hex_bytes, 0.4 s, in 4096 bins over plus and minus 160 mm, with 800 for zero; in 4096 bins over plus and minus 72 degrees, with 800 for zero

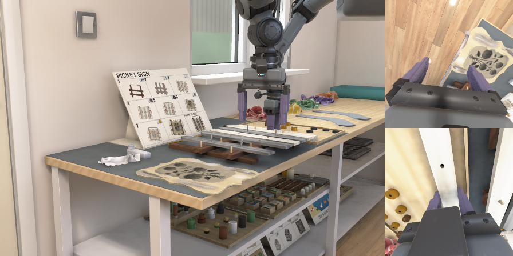R 329 327 1700, 0 100 -1, -62 -1 -78, 42. L 175 173 1052, 0 100 0, -91 0 41, 94. Base. Camera 354, 0 19 98, 100 0 0

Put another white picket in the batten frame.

80581967B800800800AE2800800800800800800000800800800
